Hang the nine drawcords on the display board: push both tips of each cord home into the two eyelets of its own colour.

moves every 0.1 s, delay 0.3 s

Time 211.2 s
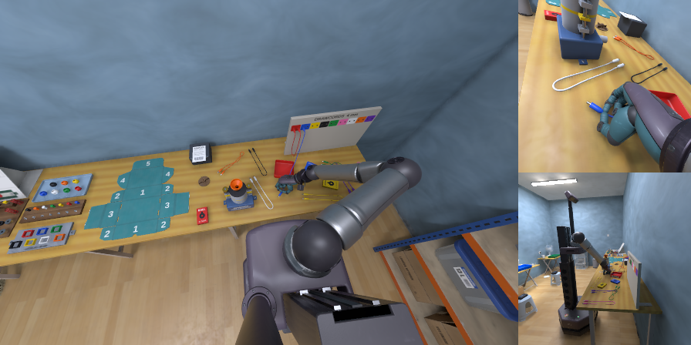C559 R530727353485595471412500547000t518538605i520550606m507544565r491541558l479540553e604613316

R503464503498508498500t503523484i505479484m500501498r499501498l500501498
R506457505496519496500t502519487i504481486m500501497r500501498
R509453508494530494500t502516490i503484489r500501498l500501498
R512452511493537493500t502515491i503486490m500500499r500502499
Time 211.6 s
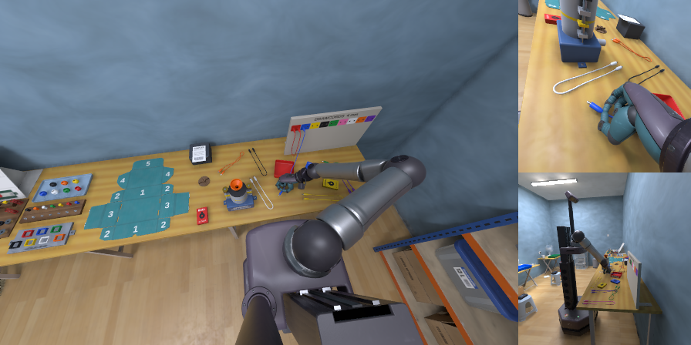C559 R530721353485595471413501549000t518539605i519550607m507545563r490542556l478542551e605608315

R516454515492540493500t502517490i504484489m500500501l500500501
R519457519491541494500t502520487i504482486r500501501
R522460523491540496500t503523484i505480483
R525463525490540497500t504525481i506477480
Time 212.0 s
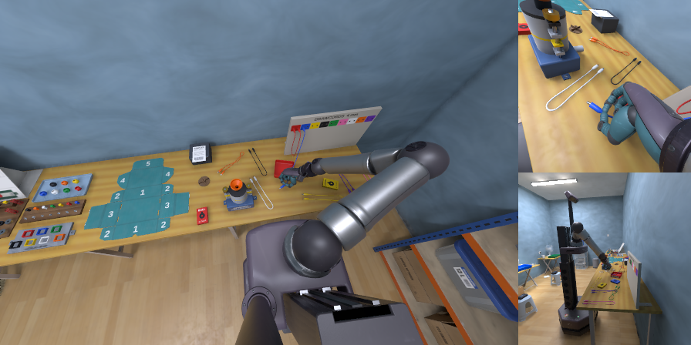C559 R534706357481594471435510576000t518538606i519550607m507546561r490543554l478543550e601587313

R527466527490540498500t503521485i505480484l500500499
R528469529489541498500t502517489i504483488m500500499r500501499
R529471531490541499500t502515491i503486490r500500499
R529473531490541501500m500500501l501500500
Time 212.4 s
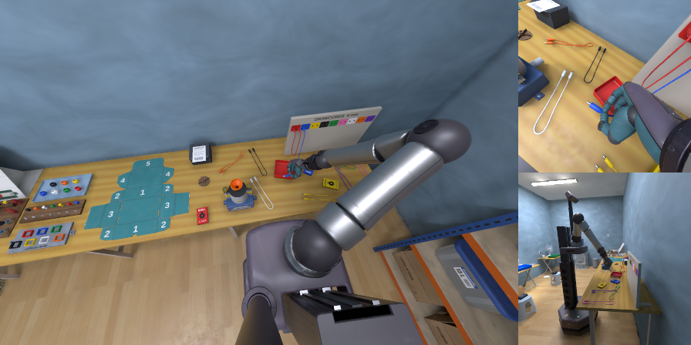C559 R541695364472591471474522594000t518539606i519550607m507546562r490543556l478542551e591569312

R530473532490541502500
R530473532490540503500i503485489r500500501l501500501
R530473532490540504500
R529473532491540505500
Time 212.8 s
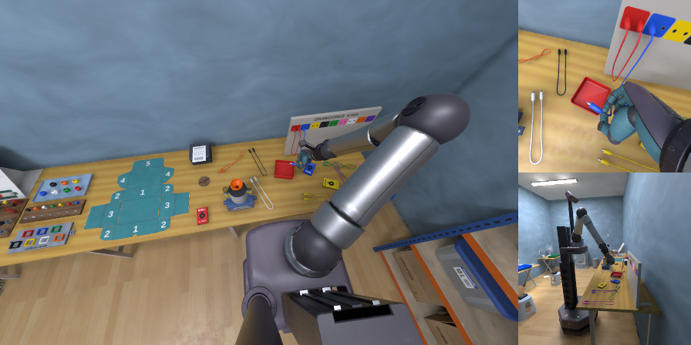C559 R550686374459588476517533593000t518538607i519550608m507546562r490543555l478542550e578557315

R528474533492541506500
R527474534493541507500
R524477534494540508500
R519480535494538508500
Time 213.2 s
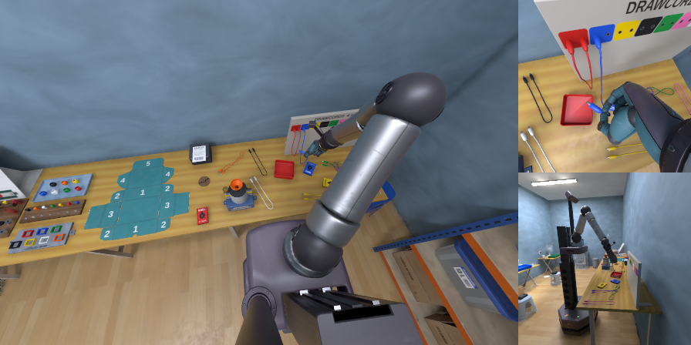C559 R559678385446584488552544573000t518538607i520550608m507546562r490544556l478542551e563551319

R512486533496533507500t502517489i504484488
R505492528497527506500t501516490i503485489
R500497521498519504500
R499498513499512503500t502516490
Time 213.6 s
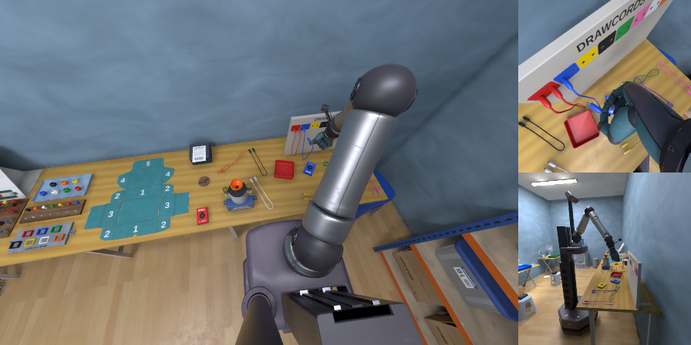C559 R565671397438578507573553543000t518538607i519550608m507546562r490544556l478542551e553552324

R498499507
hold
hold
hold
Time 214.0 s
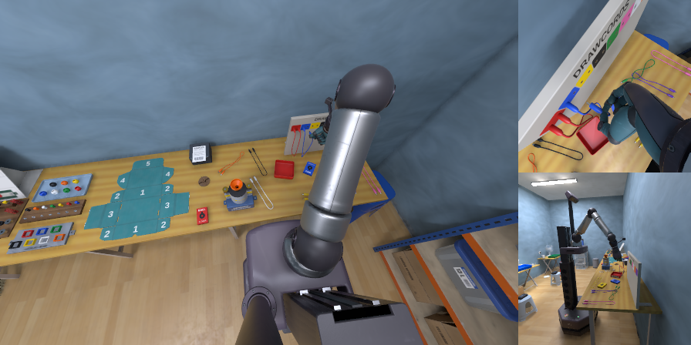C559 R565670403437576517577557529000t518538607i519550608m507546562r490544556l478542551e549554327

hold
hold
hold
hold
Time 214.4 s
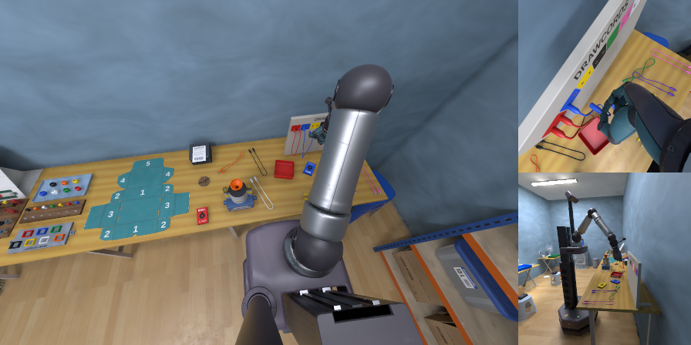C559 R565670404437576517577557529000t518538607i519550608m507546562r490544556l478542551e548554327

hold
hold
hold
hold
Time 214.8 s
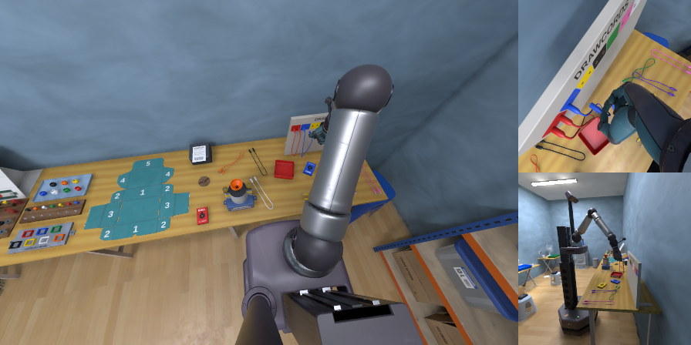C559 R565670404437576517577557529000t518538607i519550608m507546562r490544556l478542551e548554327

hold
hold
hold
R500499506500499500500
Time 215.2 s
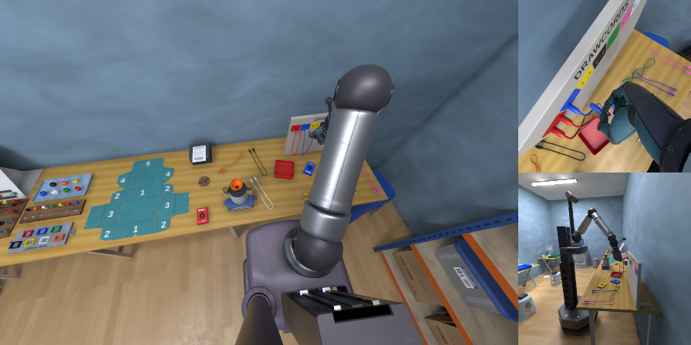C559 R565670404437576517577557529000t518538607i519550608m507546562r490544556l478542551e548554327

R500499513
R499499516
R499499513500499500500
R499500509
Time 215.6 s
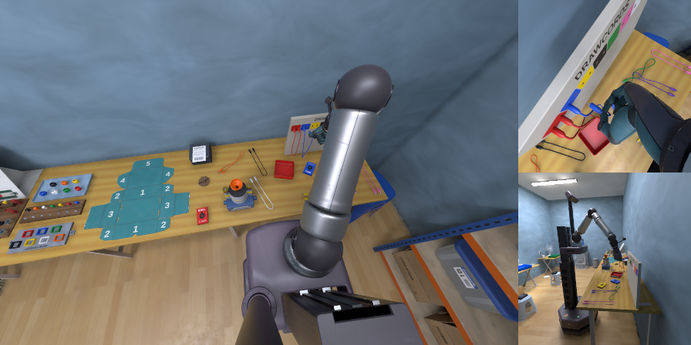C559 R565670405437576517577557529000t518538607i519550608m507546562r490544556l478542551e548555328

R499499507
R499499507
R499499507
R499499507500501500500
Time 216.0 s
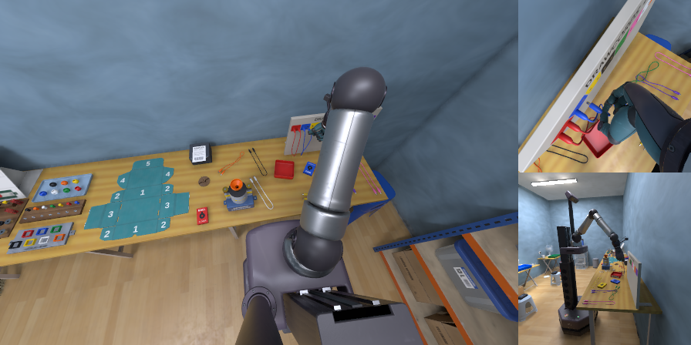C559 R565670409437576516576557530000t518538607i519550608m507546562r490544556l478542551e548557330

R498500507499502500500
R497499509499503499500t502517489i504484488
R496498512498503499500t502520486i504482485
R496498513498503499500t503523484i505479483
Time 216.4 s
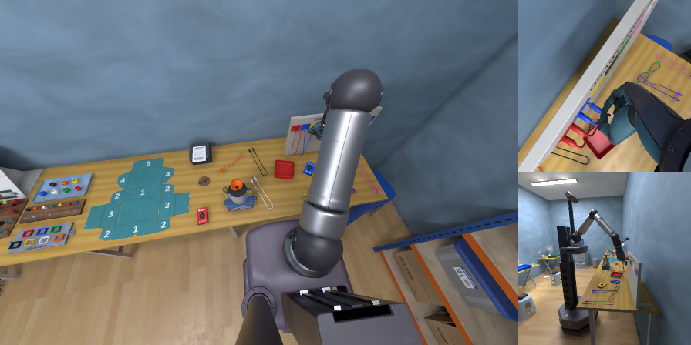C559 R564670411437576516576557529000t518538607i519550608m507546562r490544556l478542551e547558331

R496497513498503500500t504525481i506477480
R496498511498503500500t505527478i507476477
R496498509499502500500t505530475i507474474
R498498505501499500500
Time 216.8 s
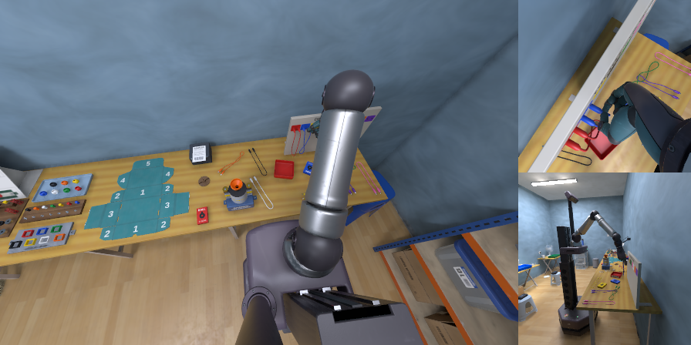C559 R564670414438577516578558525000t518539606i519550608m507546562r490544556l478542551e545560334

R499498502503497500500
R500499501
hold
R499499502
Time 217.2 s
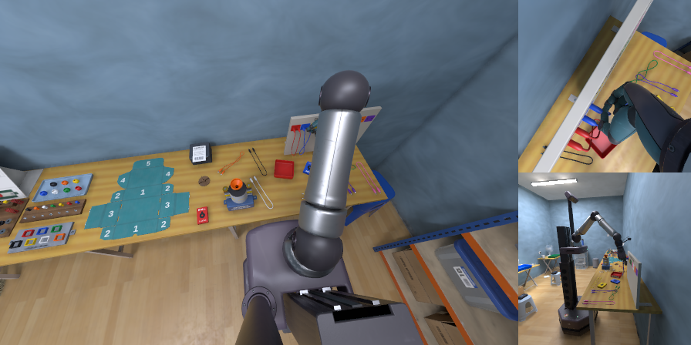C559 R564670414438577516578558525000t518540606i519551607m507546562r490544556l478542551e544560334

hold
hold
hold
R499499502t505527477i507475476m500499501
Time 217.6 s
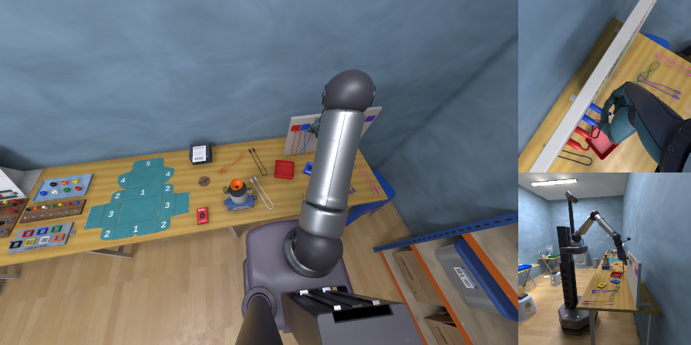C559 R564670413438577516578557527000t518540606i519550607m507546562r490544556l478542551e545559333

R499499501t503517487i504486487m500500502r500498503l501498502
R500499500t501500497i500504497m500499505r500496505l501498506
R500498499t500490501i498514500m499499510r500497508
R504495497t499488503i498515501l500499504
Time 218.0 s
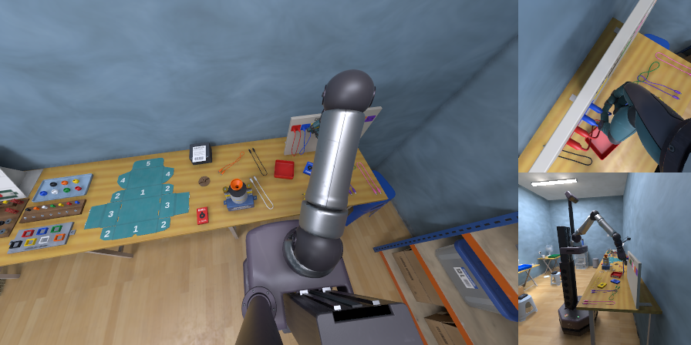C559 R564670413438577516578557527000t518539606i519550607m507545563r490543556l478542551e545559333

R508490494t499488503i498512502r500500504
R513486485500501500500t500496500i500504501m500500502r500500502l500500502
R516483475499503500500i500499500m500500501r500500502l500500502
R519484459499506500500t500502499
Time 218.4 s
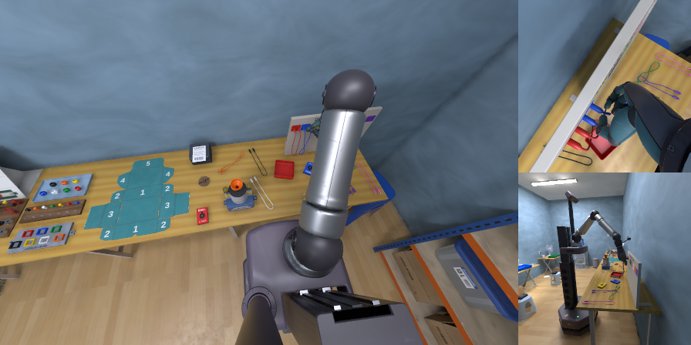C559 R565669412438577516577557527011t517529608i517565608m506544573r490540564l479540557e546558332

R519486447498509500500m500500501
R517489445498510500500l500499501
R513491451498509500500
R509494465498507499500
